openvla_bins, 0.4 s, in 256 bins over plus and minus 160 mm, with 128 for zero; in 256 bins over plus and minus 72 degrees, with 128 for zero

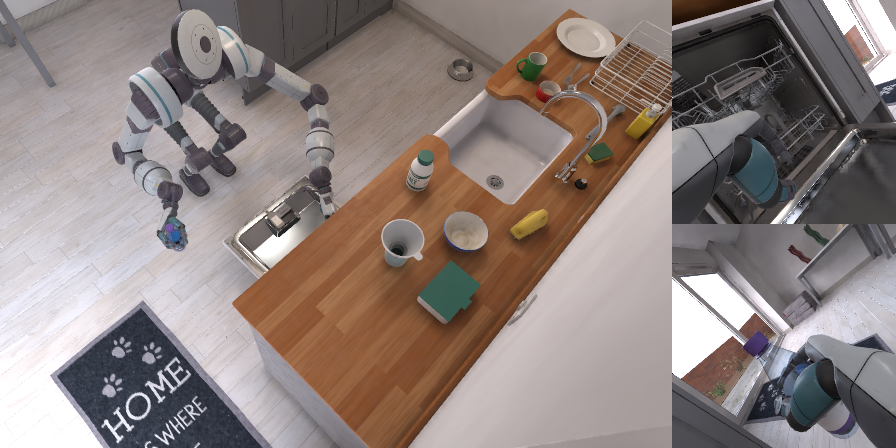R -648 83 1940, 69 72 -7, -69 62 -38, 6, tips 23 43 150, 30 75 150, 7 64 151. L -23 19 2219, 15 82 54, -32 -48 82, 32, tips 21 -32 153, 30 -84 155, 6 -84 155. Base. Camera 2147, 5 -48 -87

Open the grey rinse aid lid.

128 128 128 128 128 128 0 128 128 128 128 128 128 128 128 128 55 88 155 140 124 125 68 128 128 128 128 128 128 128 128 128 128 128 128
